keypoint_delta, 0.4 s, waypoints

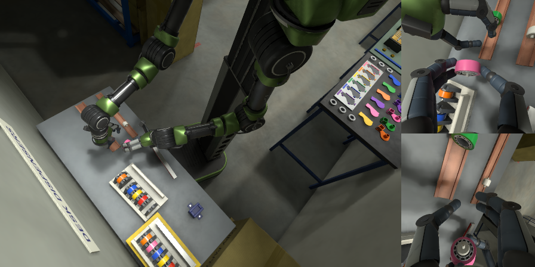R -239 976 438, 16 88 44, 24 -47 85, 27, tips 0 -22 145, 12 22 146, -12 22 147. L -163 947 387, -83 55 -8, 35 63 70, 40, tips 0 29 145, 12 -28 146, -12 -28 147. Base. Camera 1916, 15 89 44, 99 -17 0

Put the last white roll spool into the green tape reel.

R525517627468510418484544413t500500500i500500500m500500500 L506491322521500556512533579t500485496i500512497m500513497 B500500500
